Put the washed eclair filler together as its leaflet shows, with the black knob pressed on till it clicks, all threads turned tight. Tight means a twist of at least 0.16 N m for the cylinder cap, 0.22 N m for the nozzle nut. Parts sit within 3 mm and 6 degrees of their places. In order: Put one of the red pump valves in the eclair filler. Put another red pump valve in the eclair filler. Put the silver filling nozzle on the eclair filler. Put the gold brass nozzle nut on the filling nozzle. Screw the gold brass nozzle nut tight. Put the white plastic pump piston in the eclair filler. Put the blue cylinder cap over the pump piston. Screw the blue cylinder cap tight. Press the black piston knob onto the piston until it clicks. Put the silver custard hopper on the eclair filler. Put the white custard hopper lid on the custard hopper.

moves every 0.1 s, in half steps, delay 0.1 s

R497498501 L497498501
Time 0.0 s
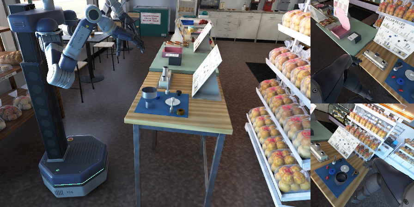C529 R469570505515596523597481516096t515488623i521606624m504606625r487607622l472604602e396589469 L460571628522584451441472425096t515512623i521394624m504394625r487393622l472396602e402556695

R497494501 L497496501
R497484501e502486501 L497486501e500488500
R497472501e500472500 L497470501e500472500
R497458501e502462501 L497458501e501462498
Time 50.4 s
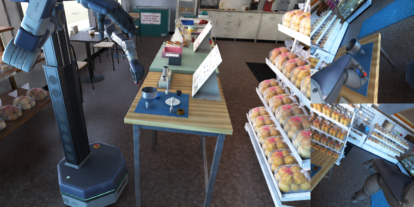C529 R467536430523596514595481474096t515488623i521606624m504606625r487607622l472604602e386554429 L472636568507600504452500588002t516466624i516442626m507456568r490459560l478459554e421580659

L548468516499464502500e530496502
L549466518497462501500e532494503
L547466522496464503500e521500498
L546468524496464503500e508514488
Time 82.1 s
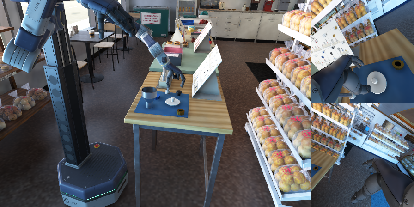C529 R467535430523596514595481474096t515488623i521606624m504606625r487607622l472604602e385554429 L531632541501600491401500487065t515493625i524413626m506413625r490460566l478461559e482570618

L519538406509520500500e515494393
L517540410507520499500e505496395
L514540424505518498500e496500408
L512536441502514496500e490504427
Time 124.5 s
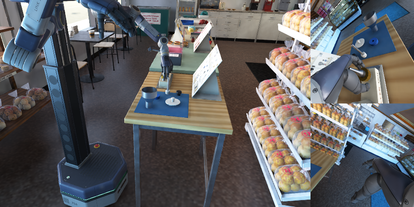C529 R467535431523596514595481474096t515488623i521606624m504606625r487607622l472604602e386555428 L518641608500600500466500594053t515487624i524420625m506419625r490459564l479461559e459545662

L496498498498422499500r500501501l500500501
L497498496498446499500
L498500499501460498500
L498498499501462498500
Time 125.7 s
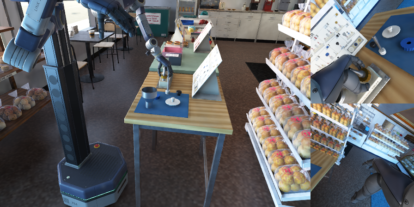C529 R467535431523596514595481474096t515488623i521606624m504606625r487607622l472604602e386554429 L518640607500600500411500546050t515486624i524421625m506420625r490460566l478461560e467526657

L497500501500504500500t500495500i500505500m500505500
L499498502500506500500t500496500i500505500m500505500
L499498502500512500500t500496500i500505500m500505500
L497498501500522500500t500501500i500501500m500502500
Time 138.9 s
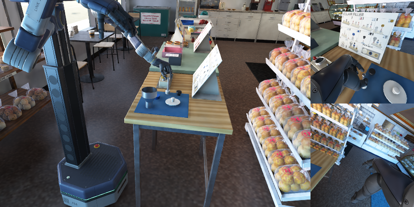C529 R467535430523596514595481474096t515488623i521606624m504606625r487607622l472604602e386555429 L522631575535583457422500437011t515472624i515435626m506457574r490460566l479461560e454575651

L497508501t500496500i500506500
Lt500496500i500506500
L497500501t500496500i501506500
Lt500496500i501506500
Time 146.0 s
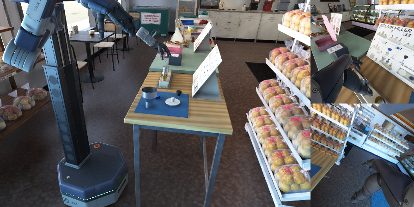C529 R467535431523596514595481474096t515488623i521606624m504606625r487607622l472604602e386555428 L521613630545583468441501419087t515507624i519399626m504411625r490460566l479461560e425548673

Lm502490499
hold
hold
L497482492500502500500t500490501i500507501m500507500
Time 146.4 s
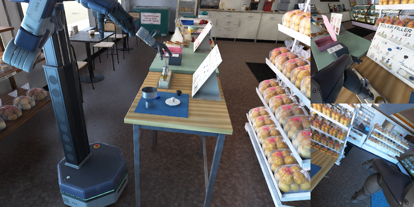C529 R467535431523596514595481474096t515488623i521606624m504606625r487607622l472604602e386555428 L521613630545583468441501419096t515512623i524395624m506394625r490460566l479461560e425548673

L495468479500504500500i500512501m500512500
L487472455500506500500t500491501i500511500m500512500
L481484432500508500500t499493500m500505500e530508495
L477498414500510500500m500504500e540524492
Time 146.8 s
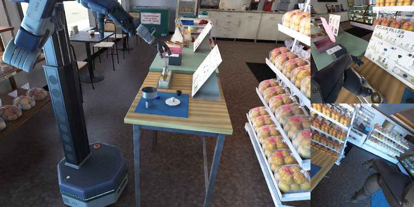C529 R467535431523596514595481474096t515488623i521606624m504606625r487607622l472604602e386554428 L519608622544583466438500421080t515502624i524408626m506406625r490460566l479461560e426546673

L475512404501512503500t500495500r500500499l500500499e552542482
L473524399504512506500t500499500i500501500m500502500e571550471
L475530400509512509500e590546461
L478536403515512514500e604544446
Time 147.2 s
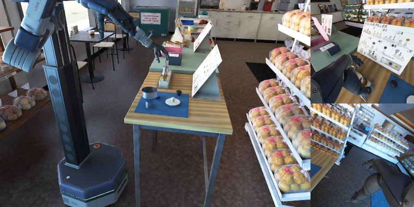C529 R467535430523596514595481474096t515488623i521606624m504606625r487607622l472604602e386554429 L513611601538585465432500427074t515497624i524408625m506408625r490460566l479461559e438554669

L479540406520512522500l500500501e614542428
L480544409524510524500e610542413
L480546413524510524500e598538402
L480550416526512524500e583536394
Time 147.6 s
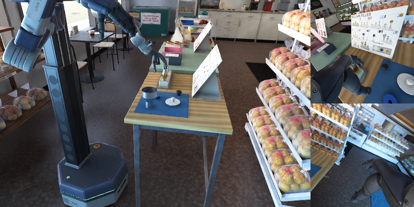C529 R467535430523596514595481474096t515488623i521606624m504606625r487607622l472604602e386554429 L509621581522595476426500433075t515498624i524408625m506408625r490460566l479461560e461563654

L481558418527512523500e570534390
L481566423524512519500e551534391
L482572430520512517500e533532400
L486570448514510512500e517528423
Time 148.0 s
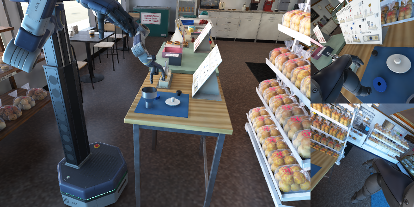C529 R467535430523596514595481474096t515488623i521606624m504606625r487607622l472604602e386554429 L504635565505600494420500440075t515498624i524408625m506408625r490460566l479461560e476571631

L491562469508508506500e506522449
L496546487504506502500e499514475
L497530496e497508489
L497514501
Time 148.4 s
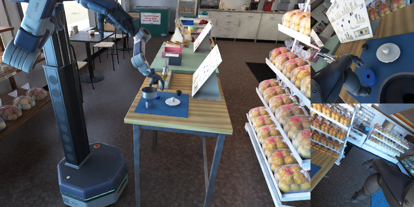C529 R467535430523596514595481474096t515488623i521606624m504606625r487607622l472604602e386554429 L502647558500600500417500444075t515498624i524408625m506408625r490460566l479461560e478576619

L499504502
hold
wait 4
L498498504
hold
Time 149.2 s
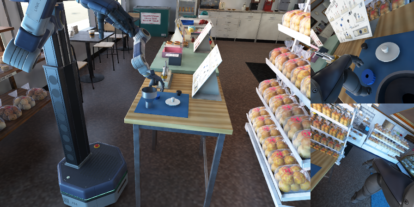C529 R467535430523596514595481474096t515488623i521606624m504606625r487607622l472604602e385554429 L502648558500600500417500444075t515498624i524408625m506408625r490460566l479461560e477576618

hold
hold
L499512502t500494500i500506500m500505500
L499526502
L499530502500502500500t500494500i500506500m500505500
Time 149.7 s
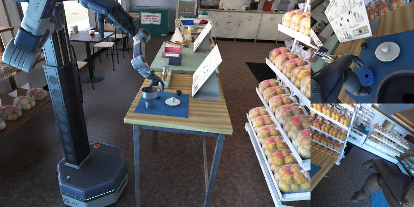C529 R467535430523596514595481474096t515488623i521606624m504606625r487607622l472604602e385554429 L502650558500600500417500444069t515495624i524412625m506411625r490460566l479461560e477577618

L499528502t500495500i500506500m500505500
L498522504t500495500i500506500m500505500
L498512504t500495500i500505500m500505500
L499504502t500496500i500505500m500505500
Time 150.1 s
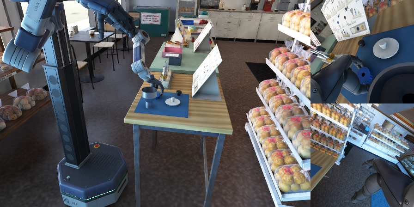C529 R467535430523596514595481474096t515488623i521606624m504606625r487607622l472604602e386554429 L502655558500600500417500445056t515489624i524419625m506417625r490460566l479461560e476579617

Lt500496500i500505500m500505500
L499500502t500496500i500505500m500505500
Lt500501500i500499500m500505500
Lt500497500i500501500m500501500
Lt501489499i499505499m500504499r500500498l500500498
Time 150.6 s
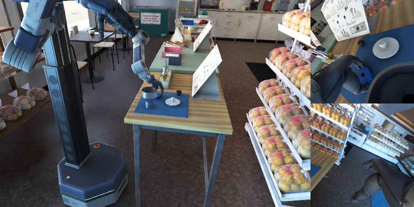C529 R467535430523596514595481474096t515488623i521606624m504606625r487607622l472604602e386554429 L503656558500600500417500445051t515488624i524422625m506422625r490460566l479461560e475579617

Lt501480497i499509499m500507498r500500497l501500497
Lt501478497i499510499m500509498
L499496502i499511499m500510498r500500497l501499497
L498486504500496500500i499512498r500500497
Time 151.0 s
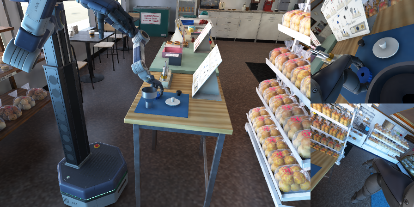C529 R467535430523596514595481474096t515488623i521606624m504606625r487607622l472604602e385554429 L502656558500600500417500445047t515484624i524423625m506422625r490460563l479461557e475579617

L499474506500492500500m500511497l500500498e508492502
L502462514500486500500r500500497l500500498e508488506
L505448525500478500500e504488513
L508438540500470500500t502479496i499510498r499499497l500499498e502486523
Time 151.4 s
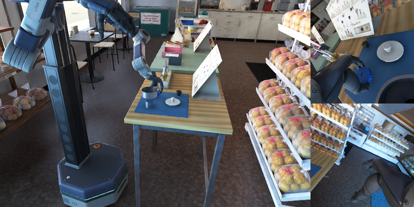C529 R467535430523596514595481474096t515488623i521606624m504606625r487607622l472604602e386554429 L503649560500600500422500438047t514485624i524424625m506423625r491460560l479460554e476578618

L511434553500466500500e500486531
L514434561500464500500e497486537
L515436566499464502500r500499498l500499498e494484538
L518438570500462500500e492484537
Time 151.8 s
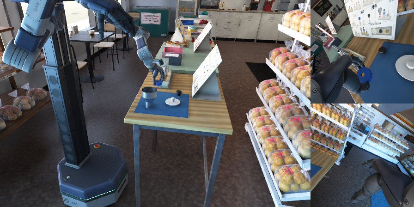C529 R467535430523596514595481474096t515488623i521606624m504606625r487607622l472604602e386555429 L506635572500600500440500420047t515485624i524424625m506423625r490459557l478459553e476575625

L517440572500462500500e500472536
L516444574500462500500r500498499e511446539
L518446574502462501500e517428540
L519448577502464501500e515418541
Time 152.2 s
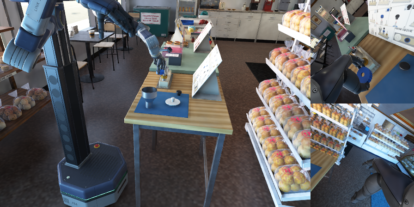C529 R467535430523596514595481474096t515488623i521606624m504606625r487607622l472604602e386554429 L510622587500600499465499406047t515485624i524424625m506423625r490457556l478459551e476568634

L518450579500464500500e510410541
L519454582500462500500e503410538
L519456582499462502500e496414534
L520462584501464503500e492414529
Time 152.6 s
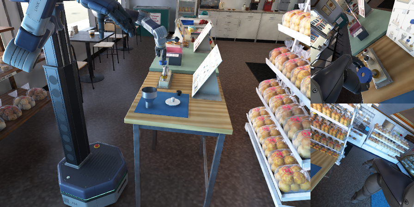C529 R467535430523596514595481474096t515488623i521606624m504606625r487607622l472604602e386554429 L514613602500600500489500401047t515485624i524424625m506423625r490457555l478459551e478549643

L520470584502464501500e494414520
L520484584500464500500e490438515
L518498579500466500500e488480514
L515514559500472500500e495508506
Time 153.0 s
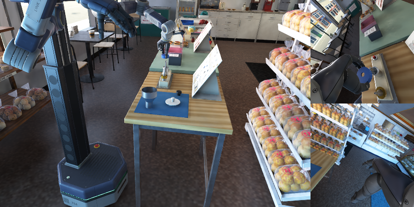C529 R467535430523596514595481474096t515488623i521606624m504606625r487607622l472604602e386555429 L519607622500600500520500402047t515485624i524424625m506423625r490457555l478459551e475533649

L508532538500478500500e500520500
L502532519501484498500
L499520506501490498500
L497510501
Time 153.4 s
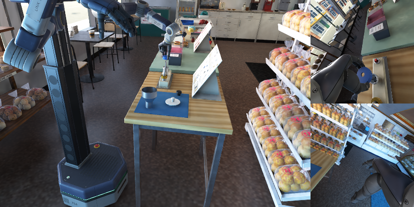C529 R467535431523596514595481474096t515488623i521606624m504606625r487607622l472604602e386555428 L521613629500600499535500406047t515485624i524424625m506423625r490457555l478459551e474535650

Lt503479496
L498500499500500500500
hold
L497498501
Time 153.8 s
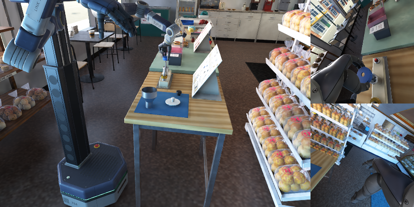C529 R467535430523596514595481474096t515488623i521606624m504606625r487607622l472604602e386555428 L521614629500600500536500407047t516485624i524423625m506423625r490457555l478459551e475536650

L497500501
L498510499
L496522498
L496536498
L497544501
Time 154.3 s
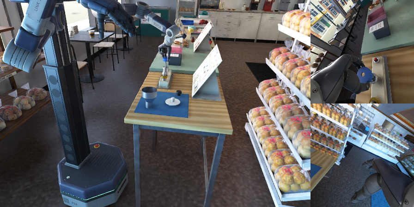C529 R467535430523596514595481474096t515488623i521606624m504606625r487607622l472604602e386555428 L521616629500600500536500407047t516485624i524423625m506423625r490457555l478459551e475538649

L499546502
L499540502e510520485
L497530501
L497520501500508500500
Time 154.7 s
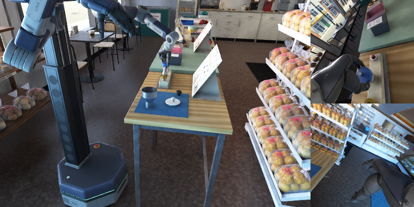C529 R467535431523596514595481474096t515488623i521606624m504606625r487607622l472604602e386554428 L521626629500600500536500407047t516485624i524423625m506423625r490457555l478459551e476543647

L497512501501544498500
L497502501501582498500e482468527
L499500502500602500500
L499500502500606500500t500479496m500509498e465456538
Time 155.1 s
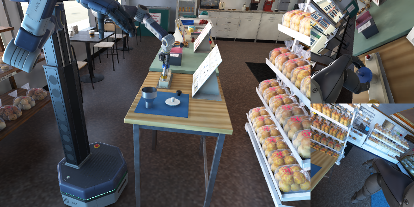C529 R467535430523596514595481474096t515488623i521606624m504606625r487607622l472604602e386555429 L521629629500600500505500400047t516485624i524423625m506423625r490457555l478459551e474541650

L500500500498606499500
L498500499497604501500
L496500500499604502500e423490553
L498500499500604500500
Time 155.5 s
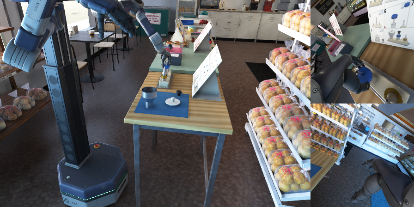C529 R467535430523596514595481474096t515488623i521606624m504606625r487607622l472604602e386554429 L521629629500600500432500427047t515485624i524423625m506423625r490457555l478459551e464532660

L498500499498602499500e448454527
L497500501498602499500e480436503
L498500499498602499500
L498500499498602499500
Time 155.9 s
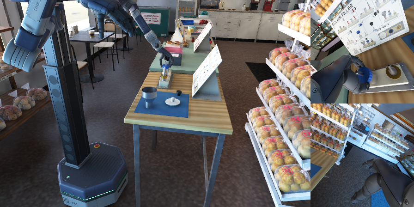C529 R467535431523596514595481474096t515488623i521606624m504606625r487607622l472604602e386555429 L521629629500600501400500496047t515484624i524423625m506423625r490457555l478459551e453524666

L501500498498604499500e537470472
L499498497497606501500e524510488
L498498499498606504500e513544502
L498500499499604502500e513570505
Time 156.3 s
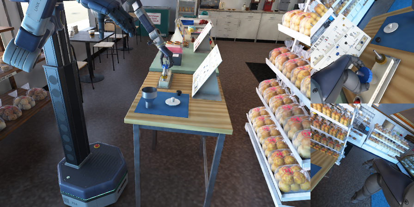C529 R467535430523596514595481474096t515488623i521606624m504606625r487607622l472604602e386555429 L521629629501600501427500568047t515485624i524424625m506423625r490457555l478459551e458518662

L498500499500604500500e519586498
Re500500500 L497500501500604500500e535586480
L497500501501604503500
L497500501502604501500e574548439
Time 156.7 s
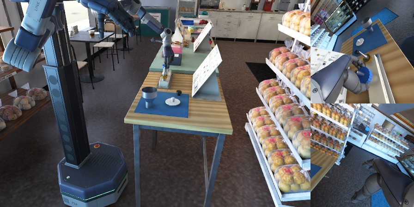C529 R467535431523596514595481474096t515488623i521606624m504606625r487607622l472604602e386554429 L521629629501600500497500600047t515485624i524424625m506423625r490457555l478459551e462534661

L497500501502606501500
L497500501502600501500
L497500501502564501500
L497500501500524500500
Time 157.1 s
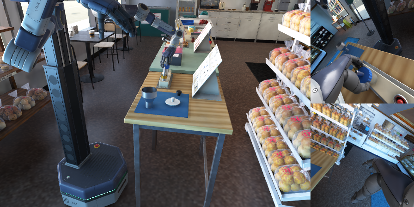C529 R467535430523596514595481474096t515488623i521606624m504606625r487607622l472604602e385554429 L521629629500600500568500573047t514485624i524423625m506423625r490457555l478459551e476541647

hold
hold
Lt502483497i499508499m500508498
L497500501502496501500t501494500i499503500m500503500
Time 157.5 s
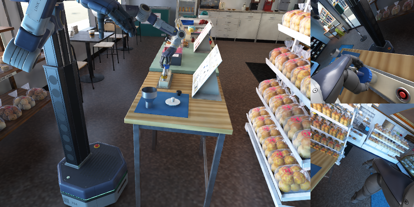C529 R467535431523596514595481474096t515488623i521606624m504606625r487607622l472604602e385554429 L521629629500600499575500566047t514485624i524424625m506423625r490457555l478459551e478542645

L497498501502490501500t500501500i500499500m500499500
L497496501500478500500t500502500i500498500m500498500
L497498501501444498500t501503500i500497500m500497500
L499498502501410498500t501504500i500496500m500496500
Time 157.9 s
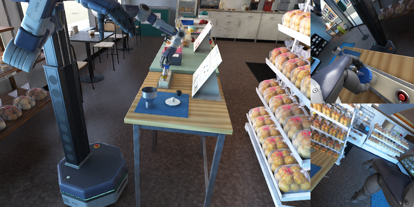C529 R467535430523596514595481474096t515488623i521606624m504606625r487607622l472604602e385554429 L521629629499600500570500572050t513487624i524422625m506421625r490457555l478459551e477541646

L499496502498396499500t501505500i500494500m500494500r500501502l501502502
L498496499498392499500r500502506l501502505
L498498499499392497500t501502500r500502504l500501504
L499496497501392498500r500501507l500501503
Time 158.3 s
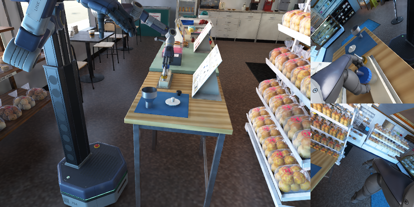C529 R467535431523596514595481474096t515488623i521606624m504606625r487607622l472604602e385554429 L521629629499600500505500600061t514492624i524416625m506416625r490458558l479460553e462538661

L499496497500390500500r500501505l500500502
L499498497499390497500r500501505
L497498496499392497500l500500502
L497498496498398499500
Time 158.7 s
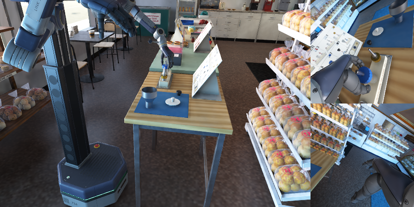C529 R467535431523596514595481474096t515488623i521606624m504606625r487607622l472604602e385554429 L521629629499600501431499572062t515492624i524415625m506415625r490460565l478461557e450528668

L500496500499424497500l500500502e554436456
L498498504501450498500e533470472
L495500504502464501500l501500502e519490485
L496500503502468501500
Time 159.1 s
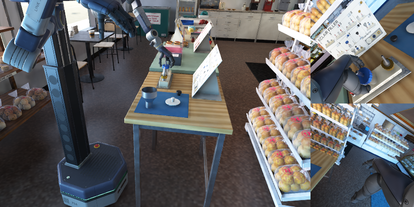C529 R467536430523596514595481474096t515488623i521606624m504606625r487607622l472604602e386554429 L521629629500600499402500522062t515492624i524415625m506415625r490460566l478461559e458515661

L497498501502468501500e514500489
L498498499500468500500
L500498500501454498500e510518498
L501498498501426498500e503552513
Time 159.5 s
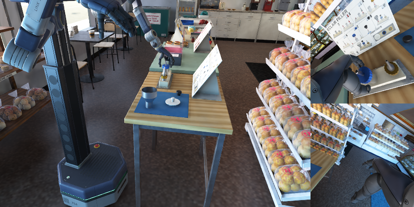C529 R467535431523596514595481474096t515488623i521606624m504606625r487607622l472604602e386555428 L521629629500600500400500497062t515492624i524415625m506415625r490460566l479461560e460515659

L498502499500404500500e495598522
L495502502499394502500e509614509
L496500503499392502500
L497500501502392501500e552568459
